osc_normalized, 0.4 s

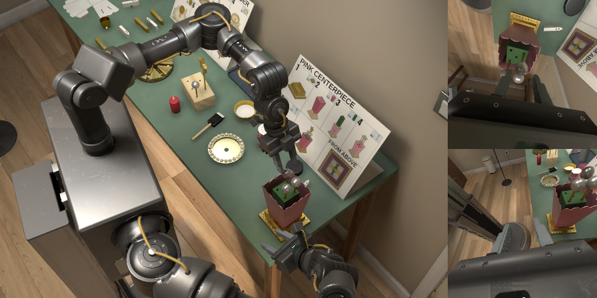R 374 -171 270, -26 78 -56, 95 31 0, 45. L 513 16 292, 8 -36 -93, 98 21 0, 40. Base. Camera 90 -694 1565, 18 54 -82, 92 -40 -6

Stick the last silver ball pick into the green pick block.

[0.000, 0.000, 0.000, 0.000, 0.000, 0.000, 0.19, -0.007, 0.586, 0.073, 0.080, 0.089, 0.392, 0.27, 0.000, 0.000, 0.000]
